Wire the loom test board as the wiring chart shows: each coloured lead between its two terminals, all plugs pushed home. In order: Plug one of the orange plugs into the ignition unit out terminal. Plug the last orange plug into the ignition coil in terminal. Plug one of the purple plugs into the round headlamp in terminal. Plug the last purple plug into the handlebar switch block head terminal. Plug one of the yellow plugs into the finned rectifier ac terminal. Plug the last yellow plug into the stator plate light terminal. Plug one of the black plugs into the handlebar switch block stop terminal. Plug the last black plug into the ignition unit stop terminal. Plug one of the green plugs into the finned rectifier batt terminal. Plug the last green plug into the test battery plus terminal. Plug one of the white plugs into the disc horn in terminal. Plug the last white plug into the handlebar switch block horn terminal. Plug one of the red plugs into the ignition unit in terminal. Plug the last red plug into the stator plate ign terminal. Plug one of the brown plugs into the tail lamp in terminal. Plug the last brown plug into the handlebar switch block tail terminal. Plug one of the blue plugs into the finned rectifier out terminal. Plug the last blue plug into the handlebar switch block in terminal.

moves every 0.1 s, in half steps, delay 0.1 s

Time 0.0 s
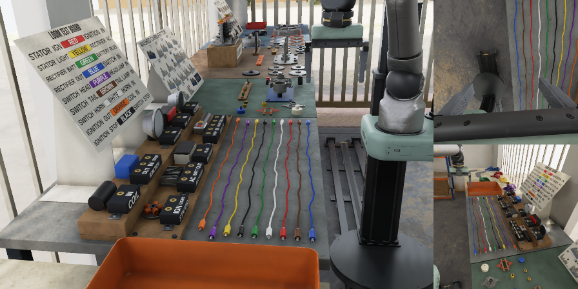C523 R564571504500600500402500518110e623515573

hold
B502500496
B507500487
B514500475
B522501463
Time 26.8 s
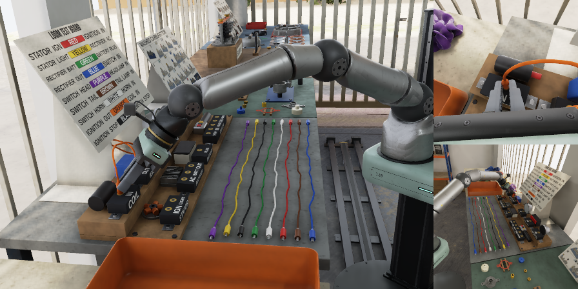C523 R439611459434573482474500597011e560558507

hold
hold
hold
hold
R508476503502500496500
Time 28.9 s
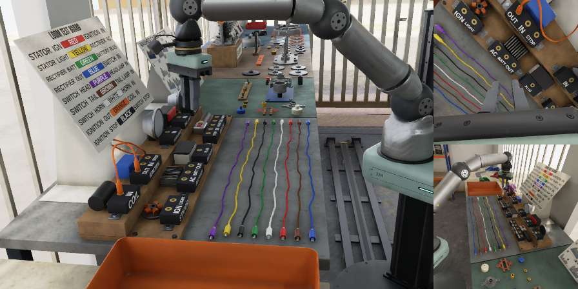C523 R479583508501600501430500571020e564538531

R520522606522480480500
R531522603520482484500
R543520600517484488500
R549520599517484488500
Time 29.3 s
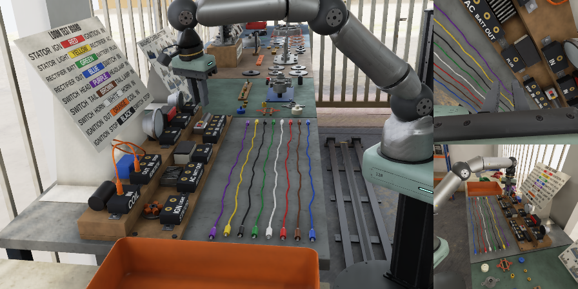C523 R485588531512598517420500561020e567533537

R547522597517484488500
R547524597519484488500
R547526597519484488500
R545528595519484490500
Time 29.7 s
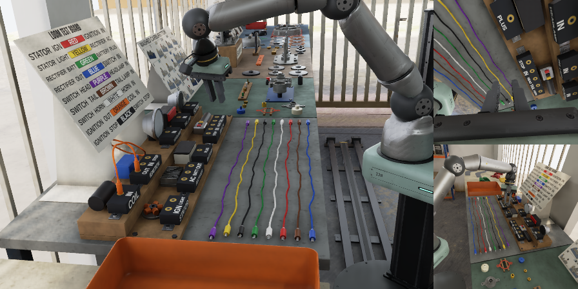C523 R496593552519593532413500550020e575526541

R543532596521484490500
R544536592523482490500
R542540590523482490500
R542544588523482490500
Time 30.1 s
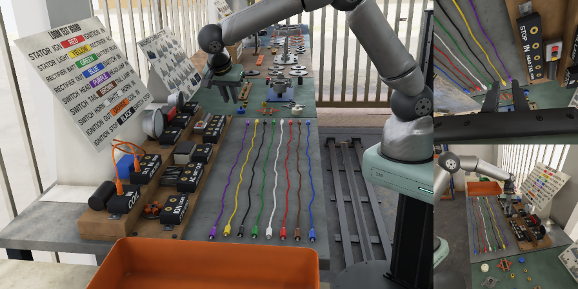C523 R506601573520585549408500538020e580522544

R538550584523482492500
R533556573523482494500
R526558561523484494500
R518554544518486496500
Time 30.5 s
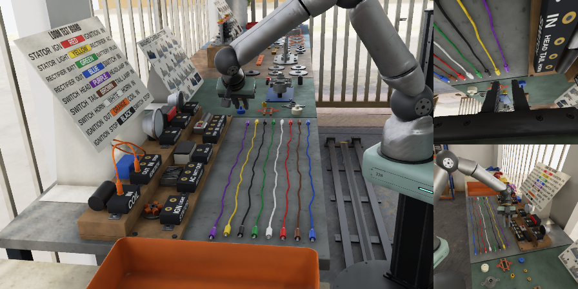C523 R514613590517574565403500525020e580522544

R511550531514488497500
R506540521512492497500
R503532512508494499500
R502518504504496500500
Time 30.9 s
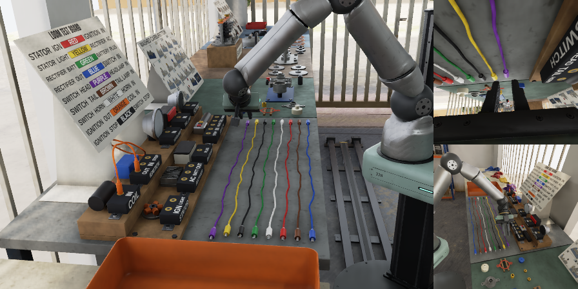C523 R516623595514567573402500518020e576525542

hold
hold
hold
R502508518
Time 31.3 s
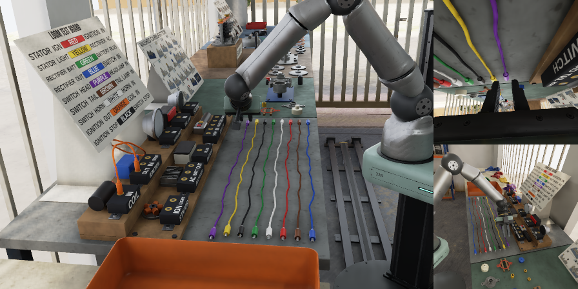C523 R516623595513567573402500518020e576525542

R505518537
R506524539
R505524533
R504520524
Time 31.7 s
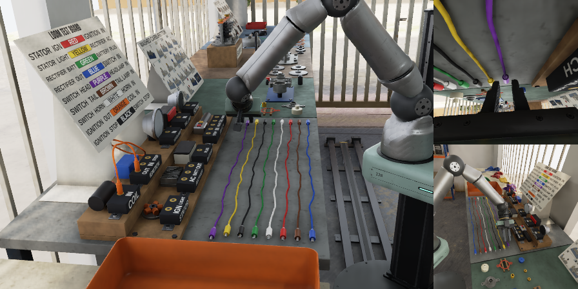C523 R517628603513567573402500518020e573527544

R504516518
R503510508
R500504502
hold
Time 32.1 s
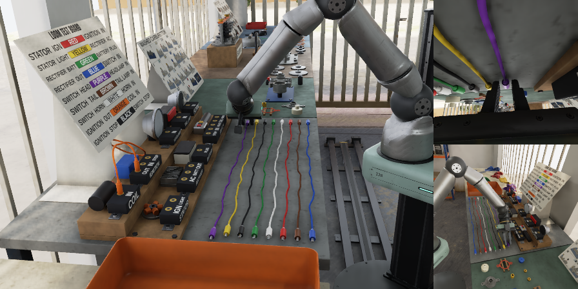C523 R517630605513567573402500518020e572528545

hold
R500500500500500500481
hold
hold
hold
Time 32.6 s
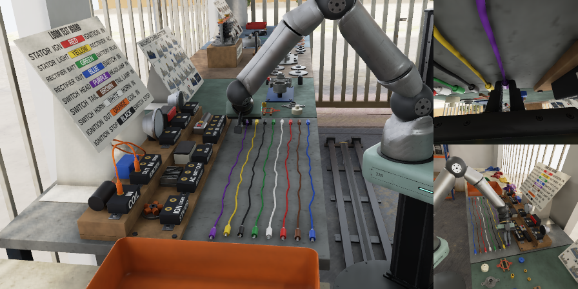C523 R517630605513567573402500518011e572528545

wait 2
R499480494492502501500
R497458490482506502500
R497440488475510506500
R492434483471514507500
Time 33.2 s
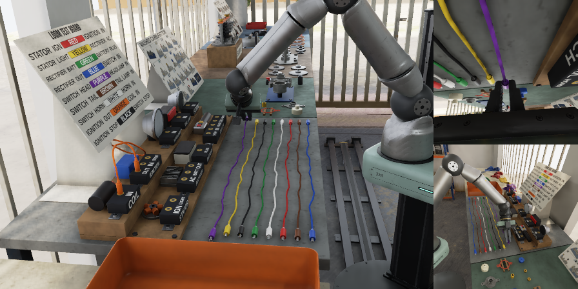C523 R517623603514575564402500522011e578523549

R490432481467516507500
R488436481467518509500
R484438480469518509500
R480442478471518511500
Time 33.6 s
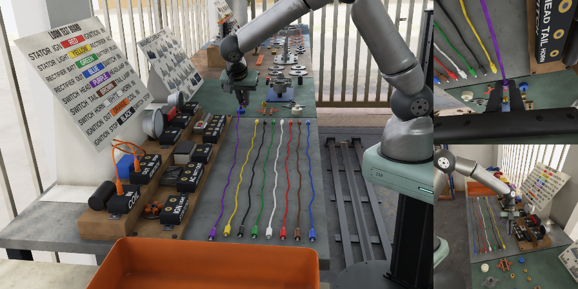C523 R514608598516589542406500535010e585518554

R478448478471520511500
R478450478471522511500
R474456477473522514500
R472460477474522516500
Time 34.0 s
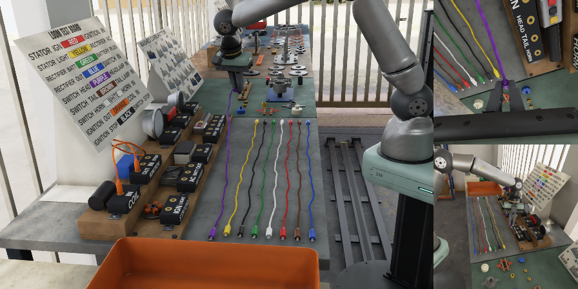C523 R509597593511597520413500549010e587518558

R470464477476522516500
R466466477476524516500
R462470474476524516500
R460474472478524518500
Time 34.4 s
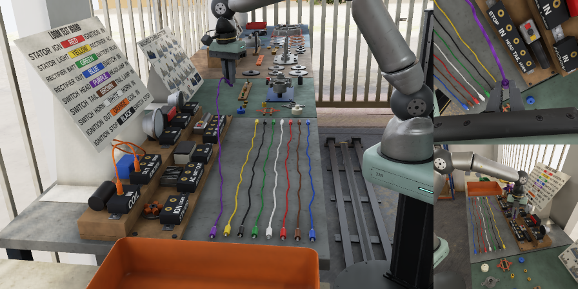C523 R501589588501600501423500564010e586518561

R459478468480526518500
R457478466482526520500
R453482464482526520500
R451486461484528521500
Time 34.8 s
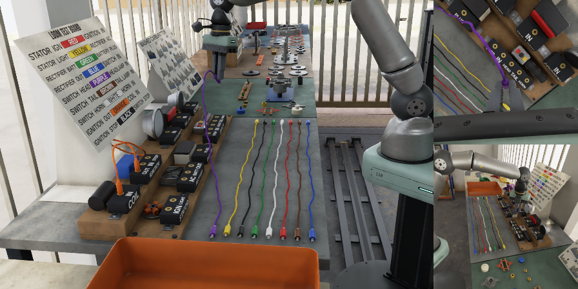C523 R492584581485598488438500578010e586518561

R448492457486528521500
R446494453486526521500
R441500448488528521500
R437504446490530521500
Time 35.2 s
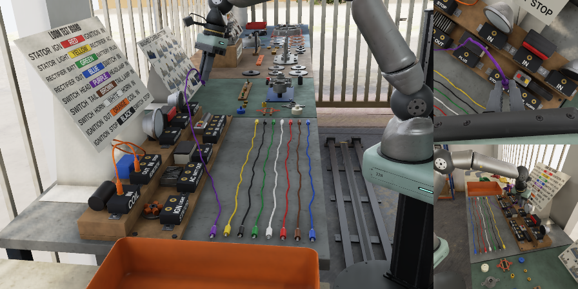C523 R479583570467593484456500590010e586518558

R437510442492528521500
R439516444494530522500
R441526448494530522500
R444534453496530522500
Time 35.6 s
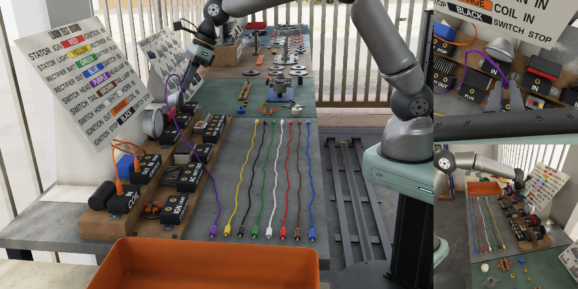C523 R465587558449585488478500597010e583520552

R454544460496528520500
R463550466498526520500
R474554479501522516500
R485554487501518512500
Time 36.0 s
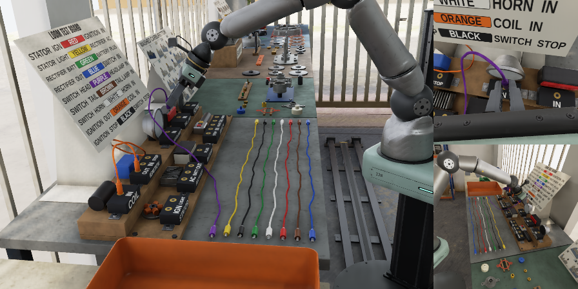C523 R457597551437577498497500600010e579522545

R493548493501514508500
R498534498501510506500
R500518500
hold
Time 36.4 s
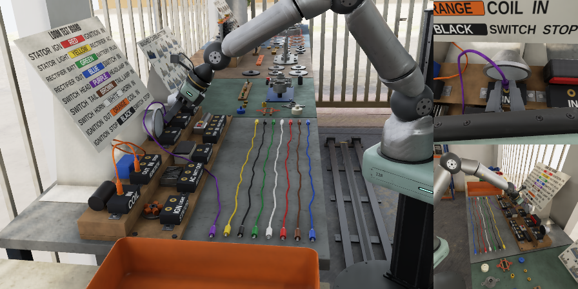C523 R456605550433574504505500600010e577524541

R500500500
hold
R500502498
R500508498
R500516498500500502500
R500516498
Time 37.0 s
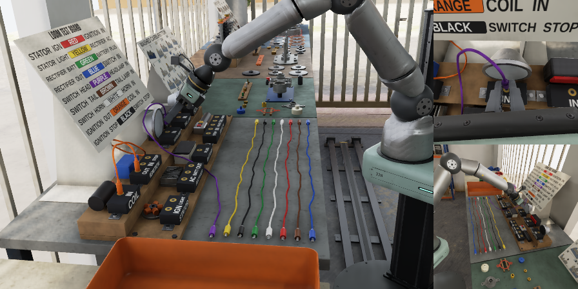C523 R456606550433574504505500600010e577525541

R500514500
R500514500
R500514500
R500514500
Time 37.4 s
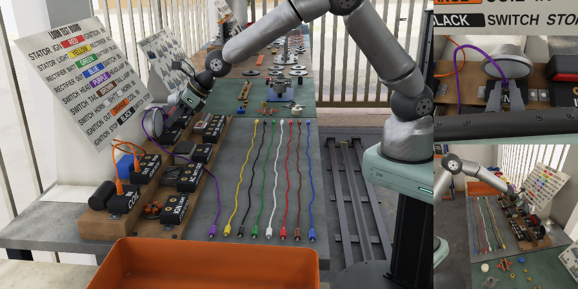C523 R456609550432573504505500600010e576525541

R500520498
R500524498
R500528498
hold
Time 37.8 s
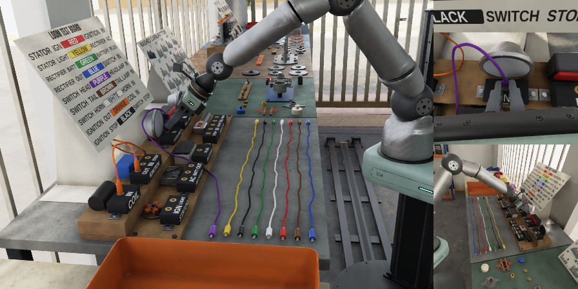C523 R456611550431572504505500600010e575526541

hold
R500518498
hold
hold
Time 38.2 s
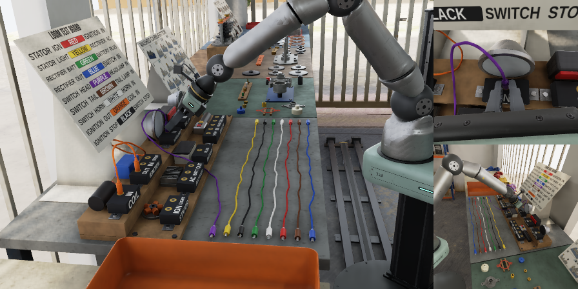C523 R456612550431572504505500600010e575526541

R500508498
R500500498
R500498498
hold
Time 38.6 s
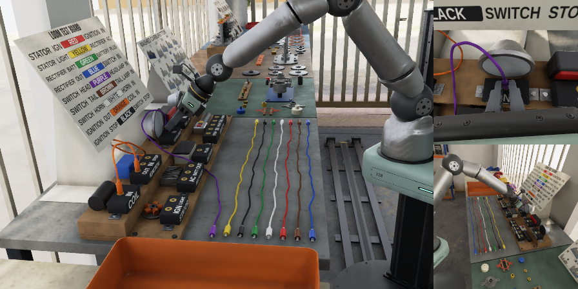C523 R456611550432573504505500600010e575526541

hold
R500498498498500500510
hold
R500498502500500500500
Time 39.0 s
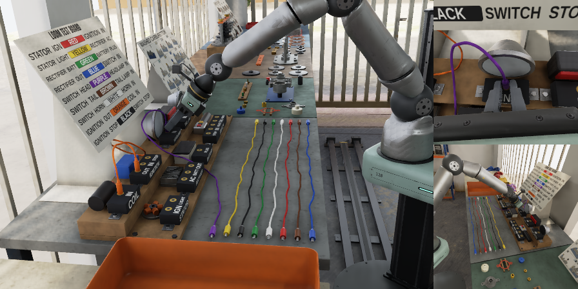C523 R456611549432574503505500600020e575526541

hold
hold
hold
R510476499500502496500
R520448498499504490500
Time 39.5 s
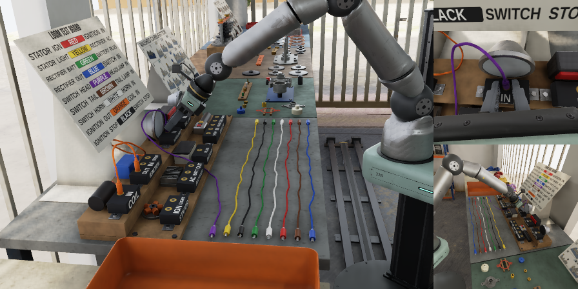C523 R456611550433574504505500600020e576525540

R526424498497508484500
R528416501498516478500
R526420496498522474500
R522430496496524474500
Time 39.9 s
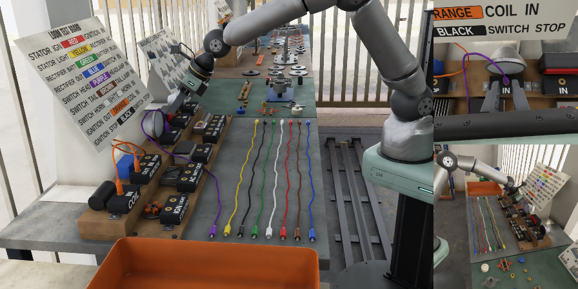C523 R462594549444582508514500599020e582522535

R521446494494526473500
R519458486492528473500
R517472473492528473500
R517482463492528475500
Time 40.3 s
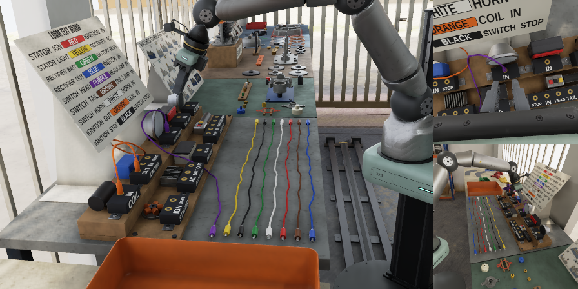C523 R466582547464592513534500594020e577526532

R521490452490528477500
R519498446488528477500
R519504442486528479500
R520508436486528479500
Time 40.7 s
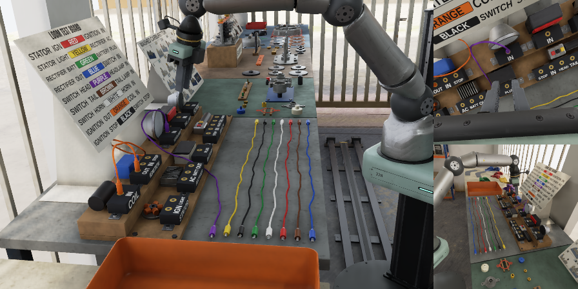C523 R470580536483598511553500584020e570533529

R521510430484528478500
R521514426484528480500
R521516426482526482500
R521516422482526482500
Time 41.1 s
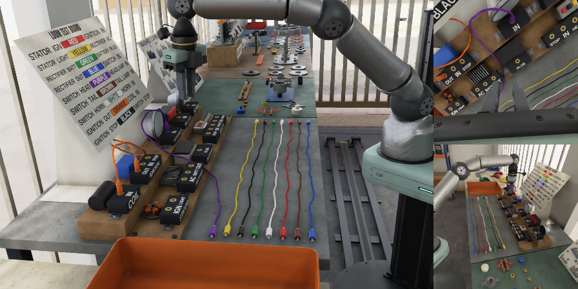C523 R475583520499600501570500571020e564539526

R520520419482528482500
R522522416479528484500
R522524418477528486500
R522524418477528488500
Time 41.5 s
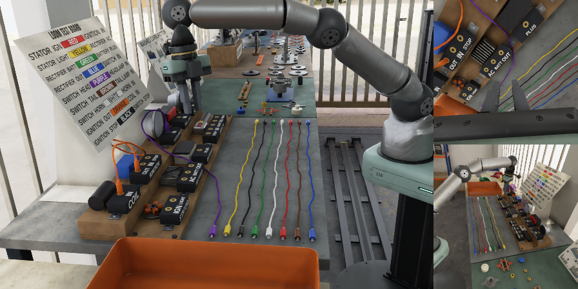C523 R480587502510598485584500554020e562543524

R520526417477528488500
R520528419477528490500
R517532421477528492500
R519534421475528492500
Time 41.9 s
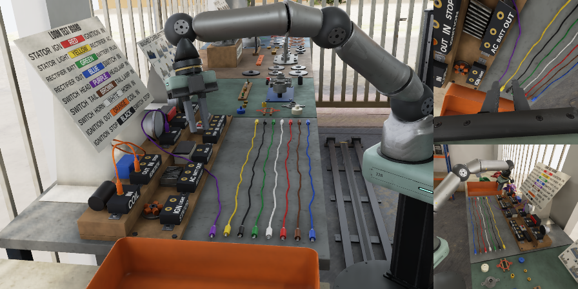C523 R484593484513593465594500535020e566540520

R515538427474528494500
R515542429474528496500
R514548433476528496500
R512552437476526498500
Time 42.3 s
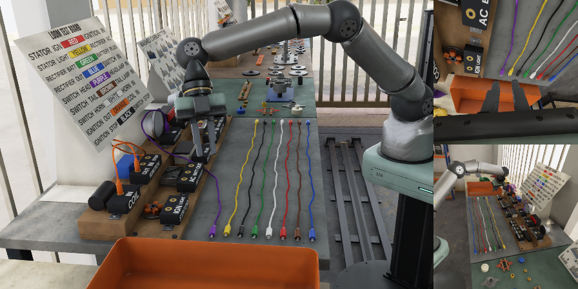C523 R488602467508584446599500514020e570537518

R509554447476526500500
R508556455478524500500
R505554464480520500500
R502550474484516503500e497506494
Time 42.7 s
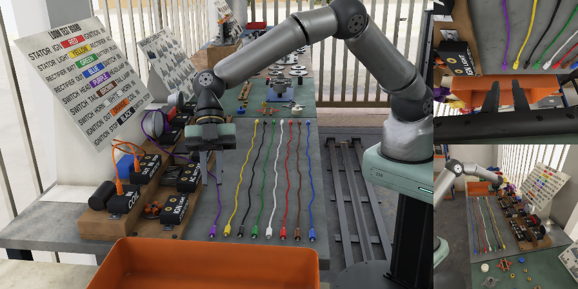C523 R490615455497573432600499495020e571536517

R499542486488512503500
R499532490492510501500
R498518496
hold
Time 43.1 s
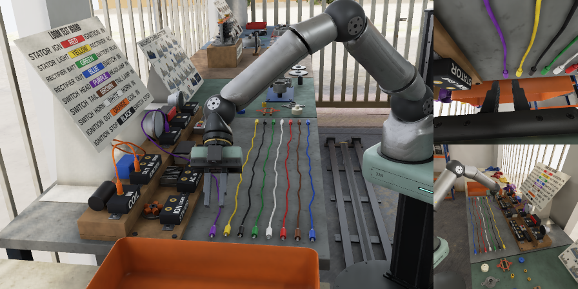C523 R490623452490567426599500486020e570538517

hold
R500500502
R500502498
R497510484
R497520468
R495524463
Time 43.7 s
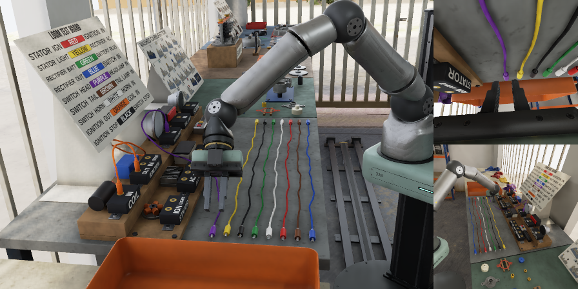C523 R489625450490567427599500486020e569540515

R497524468
R498520474
R498516482
hold
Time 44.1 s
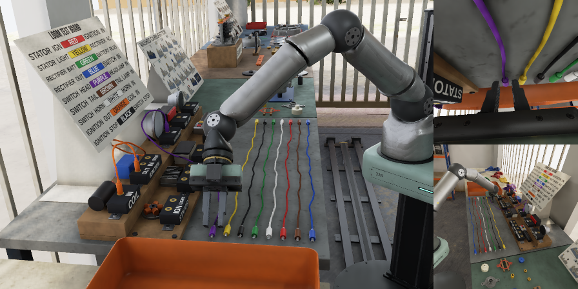C523 R489630443490567427599500486020e567544512

hold
R500500500
hold
R500500500500500500480
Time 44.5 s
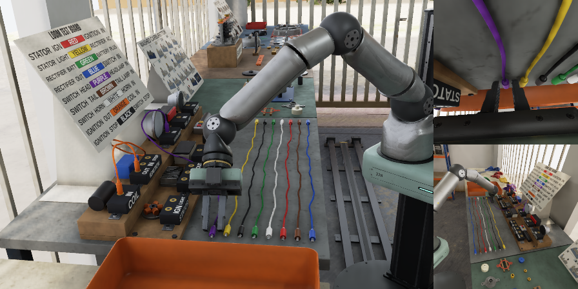C523 R488631443490567427599500486020e567544512

hold
hold
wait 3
R501480506508496499500
R501458512518492498500
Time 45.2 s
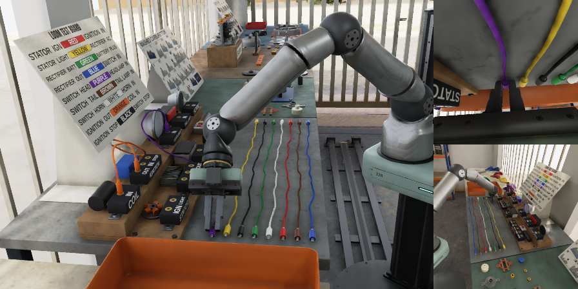C523 R488630443490568427599500487010e568543511

R502440518526488498500
R502434524530486499500
R503434534532484499500
R502438540534482499500
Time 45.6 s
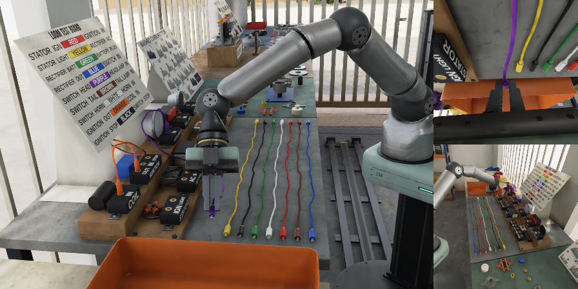C523 R489617448497581442600500496011e572540509

R502442544534482501500
R502446548534480501500
R501450552532478503500
R499458556532478503500
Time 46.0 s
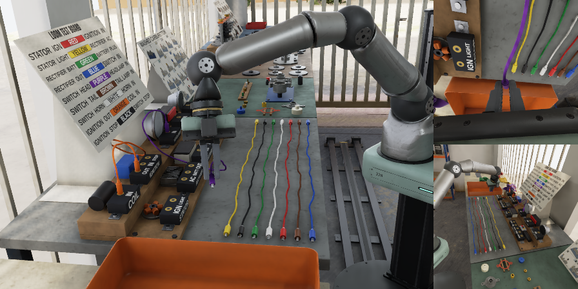C523 R489604458504593464599500511011e573541508

R500462560530476505500
R500468566530476507500
R499470572529476509500
R499474574527474509500
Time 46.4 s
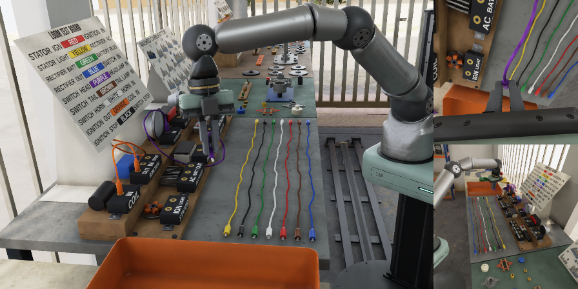C523 R489596472503599487596501528011e574539508

R499478580527474509500
R498480586527474511500
R500482590525472512500
R499486598523472514500
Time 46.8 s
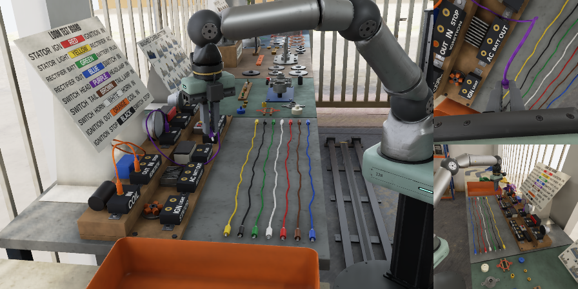C523 R489591490496600507588500547011e580533511

R498488606523472514500
R500490608521474514500
R500494610519474516500
R497498614517474516500e543462534
